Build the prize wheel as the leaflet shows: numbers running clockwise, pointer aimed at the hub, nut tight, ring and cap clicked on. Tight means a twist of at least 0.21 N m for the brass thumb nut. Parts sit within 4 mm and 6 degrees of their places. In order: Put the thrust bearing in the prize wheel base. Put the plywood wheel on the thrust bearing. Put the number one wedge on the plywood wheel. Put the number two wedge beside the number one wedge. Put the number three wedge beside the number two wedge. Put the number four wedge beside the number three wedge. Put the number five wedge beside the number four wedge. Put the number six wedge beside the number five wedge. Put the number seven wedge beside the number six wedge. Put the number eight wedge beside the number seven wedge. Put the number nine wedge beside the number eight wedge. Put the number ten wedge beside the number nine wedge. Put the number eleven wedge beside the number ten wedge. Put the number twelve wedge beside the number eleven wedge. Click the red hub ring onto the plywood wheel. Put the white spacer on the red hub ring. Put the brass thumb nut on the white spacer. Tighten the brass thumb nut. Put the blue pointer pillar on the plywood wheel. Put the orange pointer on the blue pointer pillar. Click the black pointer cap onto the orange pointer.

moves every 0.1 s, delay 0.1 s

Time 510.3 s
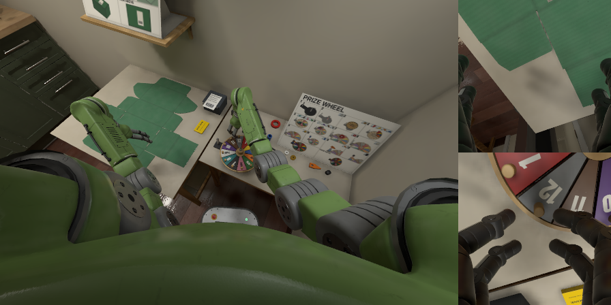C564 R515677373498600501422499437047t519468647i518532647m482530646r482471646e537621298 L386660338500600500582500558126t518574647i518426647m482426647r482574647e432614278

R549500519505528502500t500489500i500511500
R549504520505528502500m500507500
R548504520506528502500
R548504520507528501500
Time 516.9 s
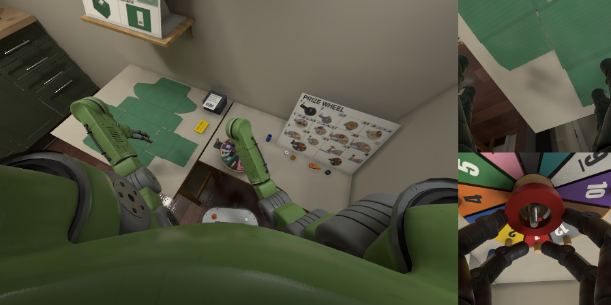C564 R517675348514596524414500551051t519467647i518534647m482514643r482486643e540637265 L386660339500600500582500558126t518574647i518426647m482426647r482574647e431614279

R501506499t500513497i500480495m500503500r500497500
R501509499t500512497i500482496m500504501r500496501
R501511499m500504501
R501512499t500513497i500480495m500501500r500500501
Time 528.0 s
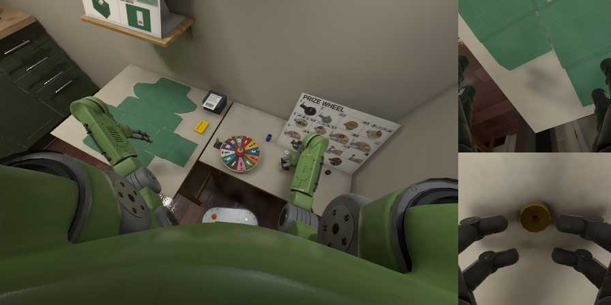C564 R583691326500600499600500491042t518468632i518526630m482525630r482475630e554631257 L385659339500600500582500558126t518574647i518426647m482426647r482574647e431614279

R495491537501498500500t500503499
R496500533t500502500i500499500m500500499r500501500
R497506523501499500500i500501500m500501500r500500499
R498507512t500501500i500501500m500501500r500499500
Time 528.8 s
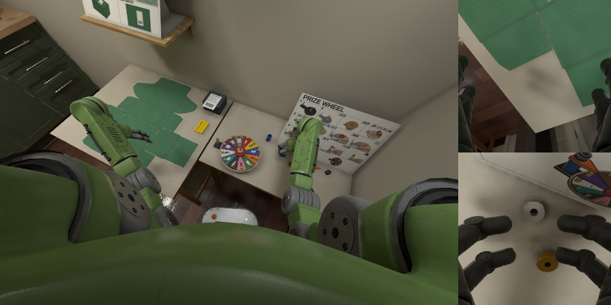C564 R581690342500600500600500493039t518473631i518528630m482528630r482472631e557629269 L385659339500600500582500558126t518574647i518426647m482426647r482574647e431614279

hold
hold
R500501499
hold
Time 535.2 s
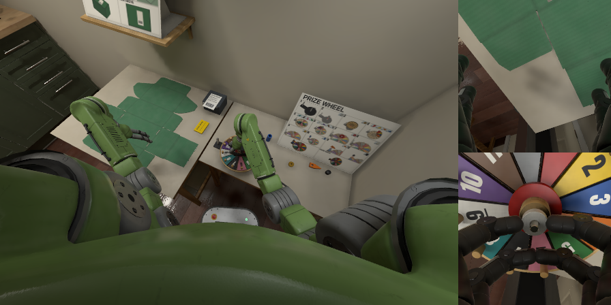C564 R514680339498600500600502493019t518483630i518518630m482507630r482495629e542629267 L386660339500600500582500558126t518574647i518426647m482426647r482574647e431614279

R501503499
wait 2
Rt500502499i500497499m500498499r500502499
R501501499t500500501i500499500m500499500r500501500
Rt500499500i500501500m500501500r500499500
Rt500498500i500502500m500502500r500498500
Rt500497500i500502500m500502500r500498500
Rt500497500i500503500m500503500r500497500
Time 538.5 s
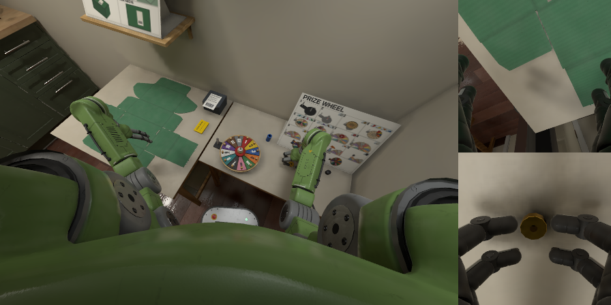C564 R584690328499600500595501468028t518478630i518522630m482522630r482478630e554631257 L385659339500600500582500558126t518574647i518426647m482426647r482574647e431614279

R500505499t500505500i500495500m500496500r500504500
R500512500500500499500
R500516500i500495500m500496500r500504500
R500515500t500503500i500495500m500496500r500504500
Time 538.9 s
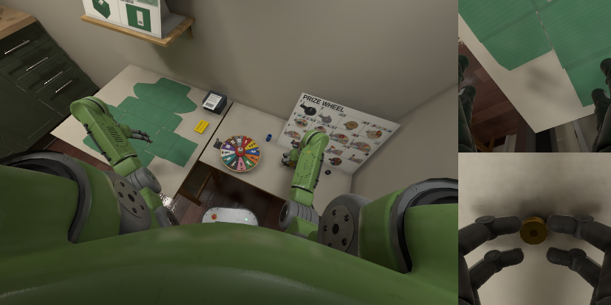C564 R584694328500600499595500468019t518482630i518518630m482518630r482482630e554632257 L385659339500600500582500558126t518574647i518426647m482426647r482574647e431614279

R500510499i500495500m500496500r500504500
Rt500503500i500495500m500496500r500504500
Rt500503500i500495500m500496500r500504500
Rt500503500i500495500m500496500r500504500
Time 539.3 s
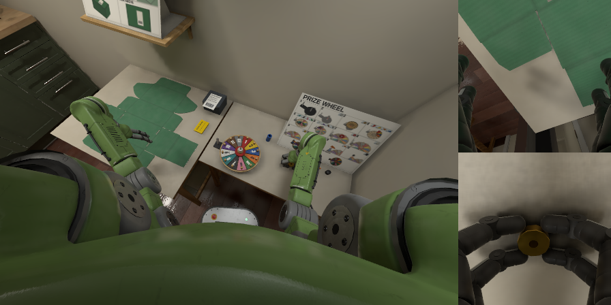C564 R584697328500600500595500468012t518485630i518513630m482514630r482486630e554633257 L385659339500600500582500558126t518574647i518426647m482426647r482574647e431614279

Rt500503500i500495500m500496500r500504500
Rt500504500i500495500m500496500r500504500
Rt500499500i500495500m500496500r500505500
Ri500495500m500501500r500505500
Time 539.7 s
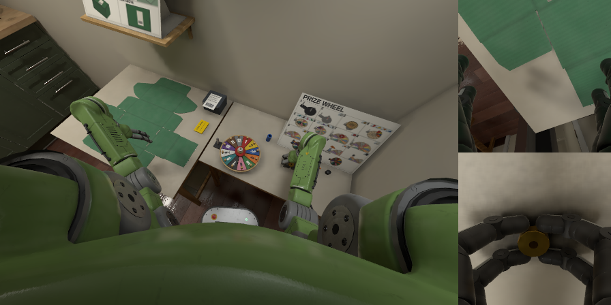C564 R584697328500600500595500468004t518488631i518509631m482510631r482489631e554633257 L386659339500600500582500558126t518574647i518426647m482426647r482574647e431614279

Rm500501500r500505500
Rr500506499
Rt500502499i500498498m500498499r500502498
Rt500504498i500494496m500494497r500506496
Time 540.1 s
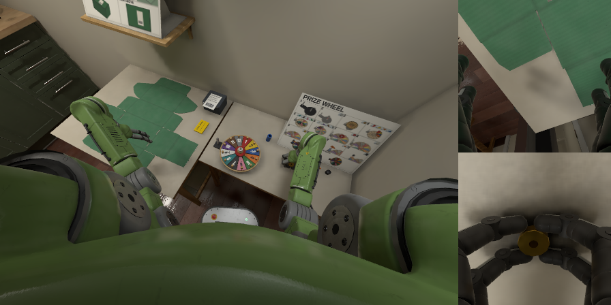C564 R584697328500600500595500468005t518487630i518508632m482511631r482491631e554632257 L386659339500600500582500558126t518574647i518426647m482426647r482574647e431614279

Rt500507497i500490494m500490495r500509494
R497494500500499500500i500488493m500490494r500511493
R490484502500496500500t500506497m500491495r500511494
R478478505500491500500m500492496
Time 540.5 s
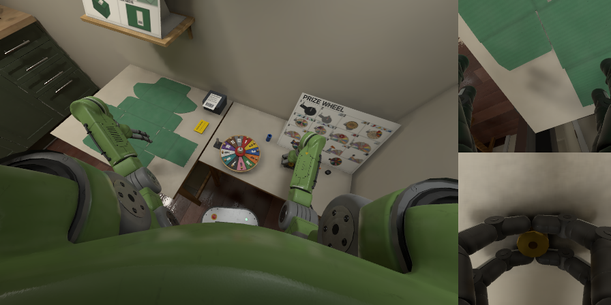C564 R583695328500600500595500469000t518490629i518505630m482507629r482492629e554632257 L385659339500600500582500558126t518574647i518426647m482426647r482574647e431614279

R464478507500486500500i500491495r500510496
R454480509500483501500
R451481511500482501500i500490495m500492496r500510495
R450482511500482501500
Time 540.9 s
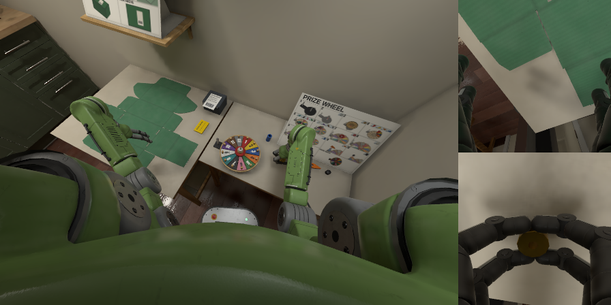C564 R565686332500600500600500492000t518490629i518505630m482508629r482493630e551630257 L386659339500600500582500558126t518574647i518426647m482426647r482574647e431614279

R450483511500482501500
R450483510500482501500
R450483511500482501500t500506497i500489494m500491495r500511494
R450482511500482501500
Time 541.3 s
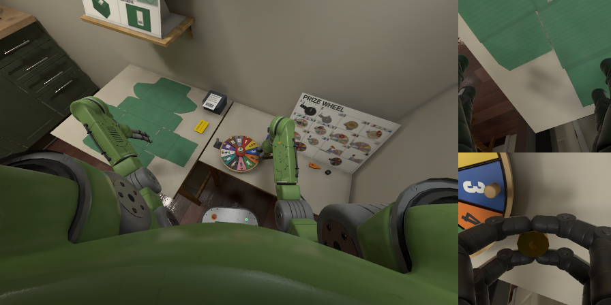C564 R547680336501600500599499515000t518490629i518505630m482508629r482493630e549628259 L386659339500600500582500558126t518574647i518426647m482426647r482574647e431614279

R450483511500482501500
R450483511500482501500
R451485510500482501500
R458489508500485501500
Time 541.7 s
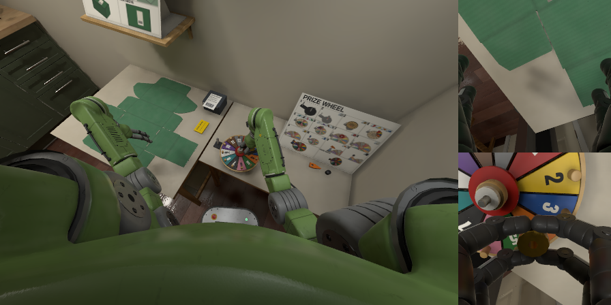C564 R524672341501600500590500543000t519490630i518505630m482507629r482493630e543624268 L386659339500600500582500558126t518574647i518426647m482426647r482574647e431614279

R469497506500489501500
R483501503500494501500
R494501501
hold
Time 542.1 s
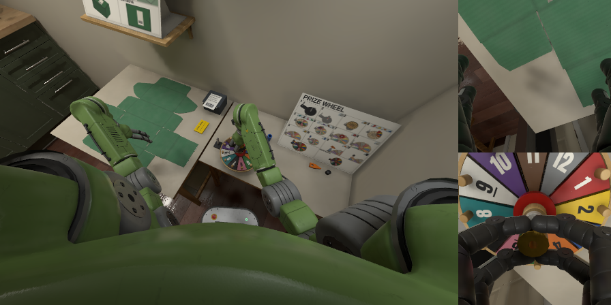C564 R515672343500600499585500552000t519490630i518505630m482507629r482493630e540622272 L386660339500600500582500558126t518574647i518426647m482426647r482574647e432614279

hold
hold
hold
R501502500
R502505500
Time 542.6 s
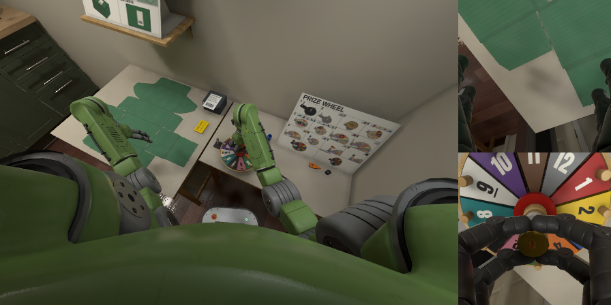C564 R515672344500600500585500552000t519490630i518505630m482507629r482493630e540623272 L386659339500600500582500558126t518574647i518426647m482426647r482574647e431614279

R502508500
R501508500
R500510499
R501511499
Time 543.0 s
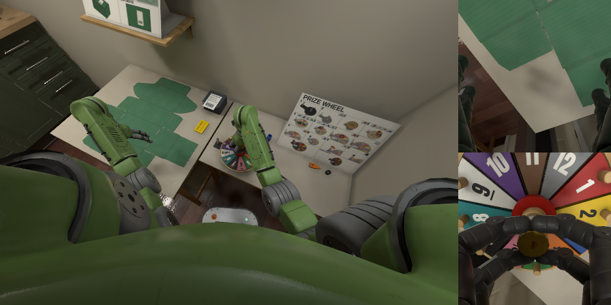C564 R515676344500600499586500552000t519490630i518505630m482507629r482493630e540624272 L386659339500600500582500558126t518574647i518426647m482426647r482574647e431614279

R501508498
hold
hold
R500501498500506500500t500507497i500488493m500490495r500512494
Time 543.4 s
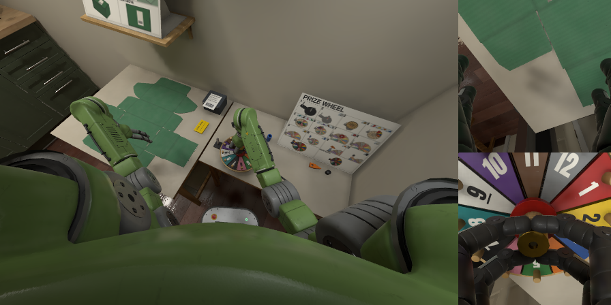C564 R515678344500600500586500552000t519490629i518505630m482507629r482493630e540625272 L386660339500600500582500558126t518574647i518426647m482426647r482574647e431614279

R500501497499514500500m500489494r500512493
R500501497499530500500r500512493
R500501498500545500500t500507496i500487492m500489494r500512493
R500501498500553500500
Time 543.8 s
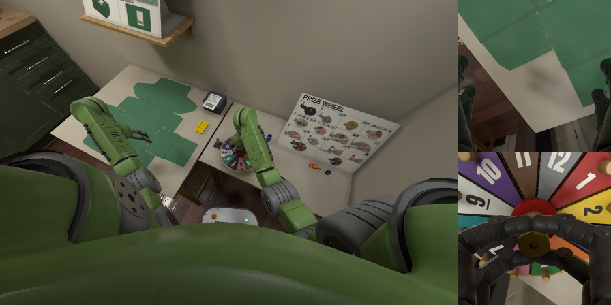C564 R515678344500600499595500533000t519492629i518504630m482507629r482494630e540625272 L386660339500600500582500558126t518574647i518426647m482426647r482574647e431614279

R500501498500554500500
R500501498500554500500
R500501498500555500500
R500501498500555500500
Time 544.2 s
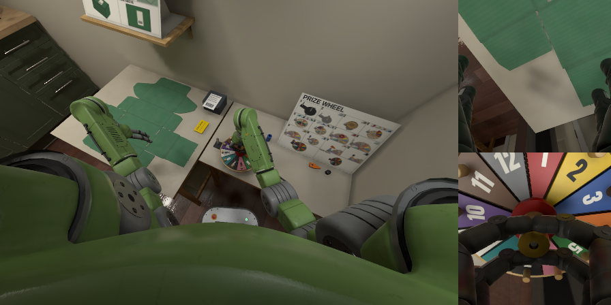C564 R515678344499600500587501450000t519492629i518504630m482507629r482494630e540628272 L386659339500600500582500558126t518574647i518426647m482426647r482574647e431614279

R500501498500555500500
R500501498500555500500
R500501498500555501500
R501501498500555501500
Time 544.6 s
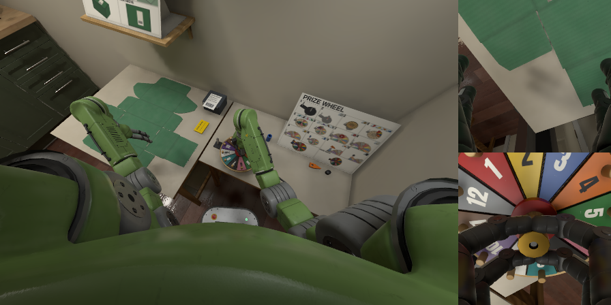C564 R515678344500600501527501404000t519492629i518504630m482507629r482494630e540630272 L386659339500600500582500558126t518574647i518426647m482426647r482574647e431614279

R501501499499555500500
R501501499499555500500
R501500499500555500500
R501500499500555500500
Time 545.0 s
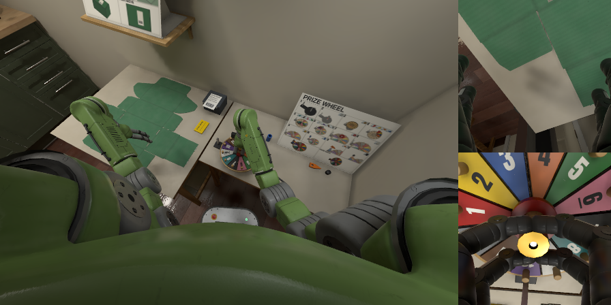C564 R515678344500600501451501413000t519492629i518504630m482506629r482494630e540632272 L386660339500600500582500558126t518574647i518426647m482426647r482574647e432614279

R501501499500555500500
R501500498500554500500
R501500498500554500500
R501501498500554501500
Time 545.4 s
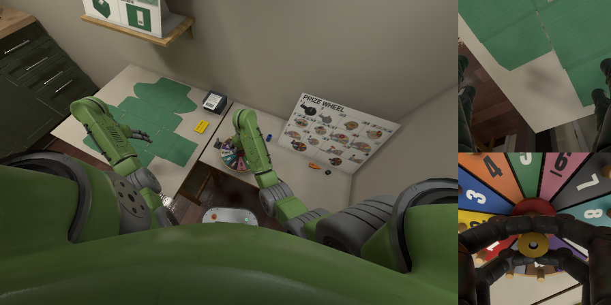C564 R515678344501600501404501472000t519492629i518504630m482507629r482494630e540633272 L386660339500600500582500558126t518574647i518426647m482426647r482574647e432614279

R502500498500554501500
R502500498500554500500
R501500498500555500500
R501500498500554500500
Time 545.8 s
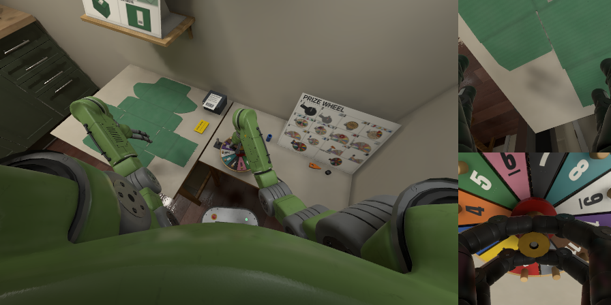C564 R515678344501600500408501538000t519493629i518504630m482506629r482495629e540634273 L386660339500600500582500558126t518574647i518426647m482426647r482574647e432614278

R501500497500554501500
R501500497500554500500
R501500497500554500500
R501500498500555500500
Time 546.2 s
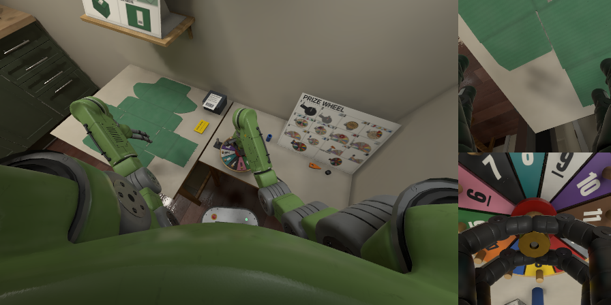C564 R515678344501600499470501595000t519493629i518504630m482506629r482495630e539635273 L386660338500600500582500558126t518574647i518426647m482426647r482574647e432614278

R501500497501551500500
R501500497500533500500
R501500498500513500500
hold
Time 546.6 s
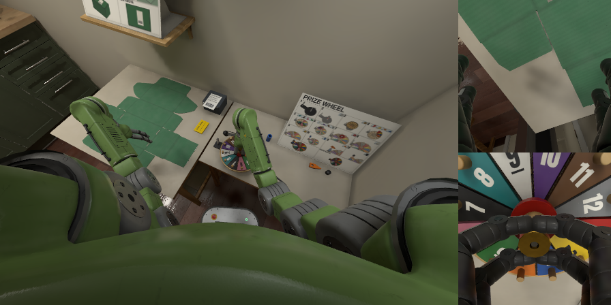C564 R515678344500600499527501596000t519493629i518504630m482506629r482495630e539636274 L386660338500600500582500558126t518574647i518426647m482426647r482574647e432614278

hold
R500500497500511500500
R500500497500520500500
R501500498500516500500
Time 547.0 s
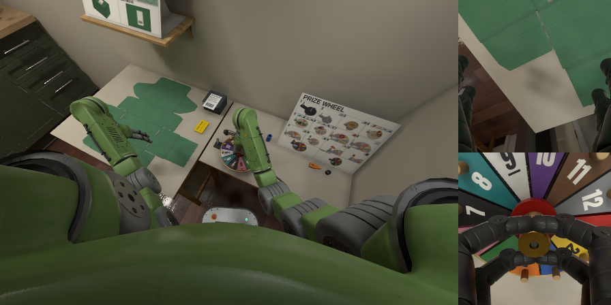C564 R515678344501600499538501593000t519493629i518504630m482506629r482495630e539636274 L386659338500600500582500558126t518574647i518426647m482426647r482574647e431614278

R501500498500507500500
hold
hold
R501499499500500500500
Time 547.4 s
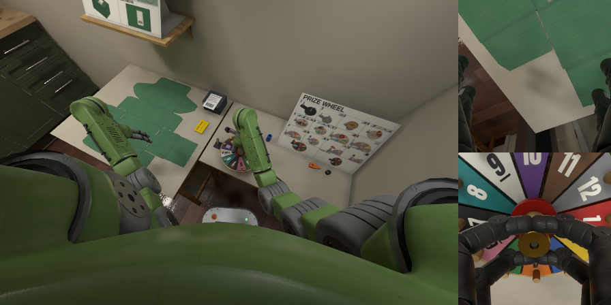C564 R515678344500600499547501588000t519493629i518504630m482506629r482495630e539636274 L386660338500600500582500558126t518574647i518426647m482426647r482574647e432614278

hold
hold
hold
R500499498501498500500i500488493m500489494
R500500497500496500500t500504498i500492495m500493496r500508495
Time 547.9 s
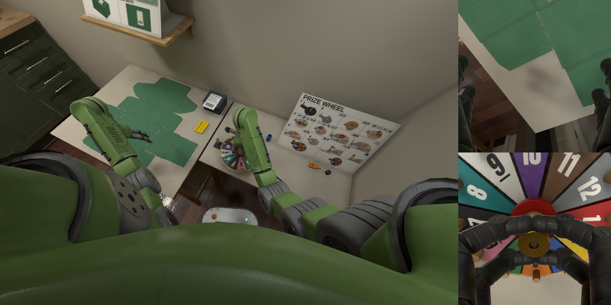C564 R515678344500600499547501588000t519493629i518504630m482506629r482495630e539636274 L386659339500600500582500558126t518574647i518426647m482426647r482574647e432614279

R500500497500493500500t500498500i500502499m500501499r500498499
R500499498500489500500t500491502i500511501m500510501r500490501
R500499498500483500500t500490502i500512501m500511501r500488501
R501499498500477500500t500491502i500511501m500511502r500488501
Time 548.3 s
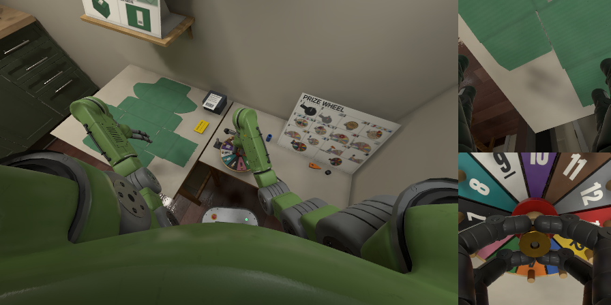C564 R514678344500600499532500595010t519486631i518512630m482513630r482488630e539636274 L386659339500600500582500558126t518574647i518426647m482426647r482574647e431614279

R501500499500474500500t499497500i500508500m500507501
R501500500500474500500t499500499i500502500m500502500r500499500
R501499500500474500500t500502499i500499500m500499500r500502500
R501499499500474500500m500498500
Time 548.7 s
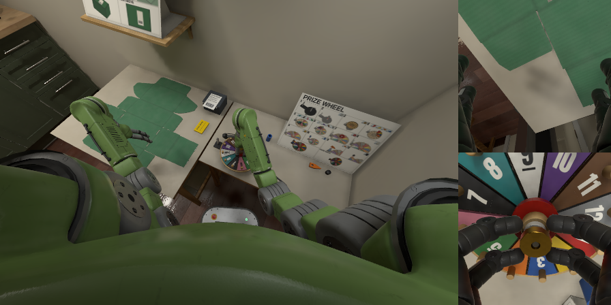C564 R515678344501600499496501600019t518483630i518518631m482518631r482482631e539635274 L386660339500600500582500558126t518574647i518426647m482426647r482574647e431614279

R501499498500474500500i500498500m500498500
R500500498500474500500
R500500499500474500500
R501499500500476501500
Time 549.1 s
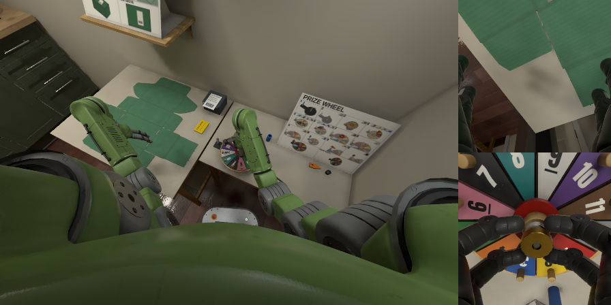C564 R515678343501600500459501591016t519484630i518516630m482516631r482484630e539635273 L386659339500600500582500558126t518574647i518426647m482426647r482574647e431614279

R501499499500485501500
R501499499500494500500
hold
hold
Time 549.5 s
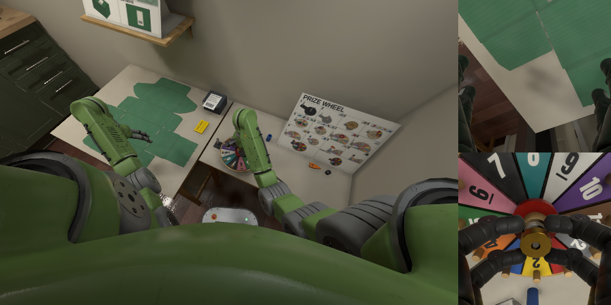C564 R515678344501600500447501585016t519484630i518516630m482516631r482484630e539635273 L386659339500600500582500558126t518574647i518426647m482426647r482574647e431614279

R501500499500502500500t500502500i500497500m500497500r500503500
R501500499500503500500t500504500i500495500m500495500r500505500
R501500499500503500500i500495500m500495500r500505500
R501499499500503500500t500504500i500495500m500499500r500505500
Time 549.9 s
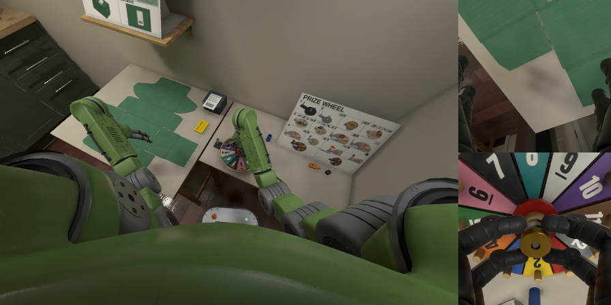C564 R515678344501600500449501586009t519487630i518512631m482513631r482488631e539635273 L386660339500600500582500558126t518574647i518426647m482426647r482574647e431614279

R501499499500504500500t500503500i500498500m500501499r500505500
R501499499500505500500t500503501i500501500r500499500
R501500499501509500500t500504500r500499499
R500500499501515500500t500504500
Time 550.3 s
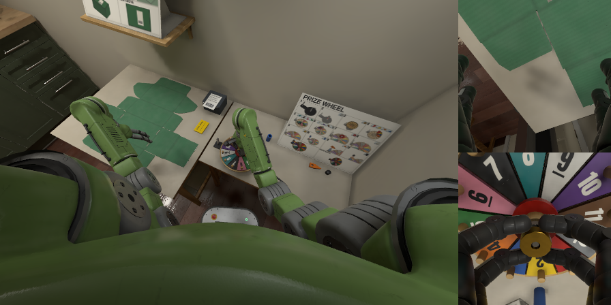C564 R515678344501600500457501590005t519491631i518512631m482514630r482489631e539635273 L386659339500600500582500558126t518574647i518426647m482426647r482574647e432614279

R500499499500521500500t500504500
R501499499500526501500t500500499i500497499m500498499r500502499
R501499500500528501500t500502497i500493496m500494497r500506497
R501499499500529500500t500504496i500491495m500491496r500509496
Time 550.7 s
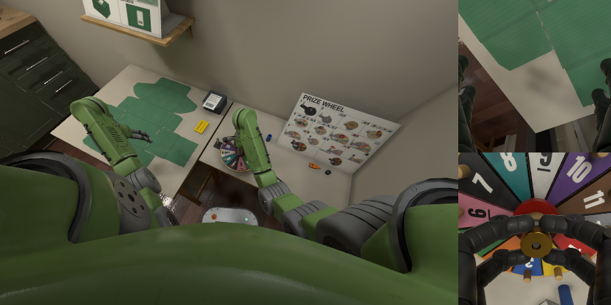C564 R515678343500600499490501599002t519492631i518510630m482513630r482490630e539635273 L386660339500600500582500558126t518574647i518426647m482426647r482574647e431614279

R501499499500529500500
R501499499500529500500t500505497i500493496
R501498499500529500500
R501498499501527500500m500493497r500507497
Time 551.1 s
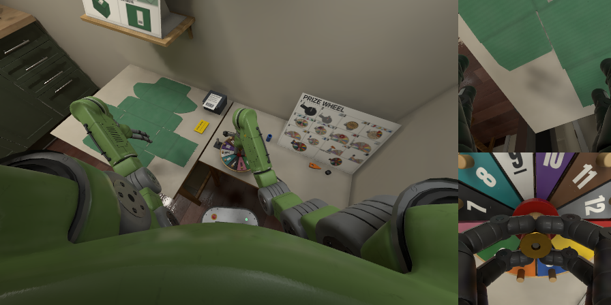C564 R515678343501600499531501595000t519494629i518508629m482511629r482492629e539636274 L386660339500600500582500558126t518574647i518426647m482426647r482574647e432614278

R501499499501517500500
Ri500493497
hold
Rt499504498m500493497
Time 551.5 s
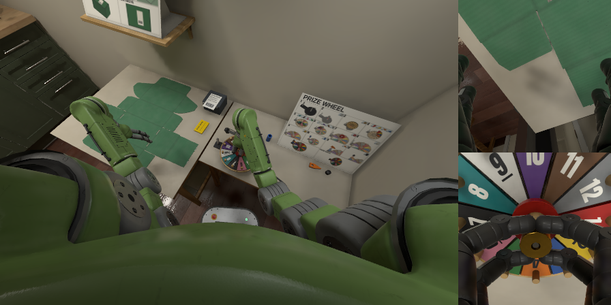C564 R515678344501600499545500589000t519494630i518508630m482511629r482492630e539636274 L386660339500600500582500558126t518574647i518426647m482426647r482574647e432614279

hold
R501499498500499500500t500501499i500497498m500496498r500504498
R502499498500497500500t500495500i500503500m500501500r500497500
R502499499500493500500t500490502i500507501m500504501r500493501
R501499499500487500500t500490502i500507501m500505501r500493501
R501499498500471501500t500493501i500507501r500493501
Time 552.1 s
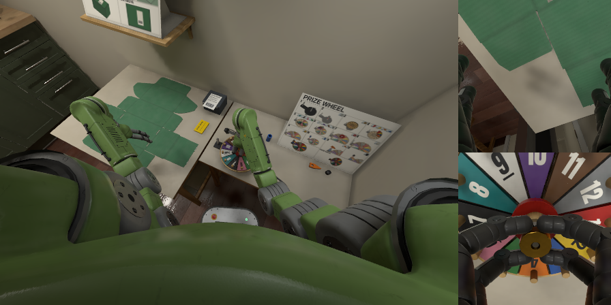C564 R515678344501600499539500592009t518487631i518512630m482513630r482487630e539636274 L386660339500600500582500558126t518574647i518426647m482426647r482574647e432614278

R501500498500454501500t500498499i500504500r500497500
R501499499500444500500i500501500
R500499500500442500500r500501500
R500500499500442500500t500501500i500499500
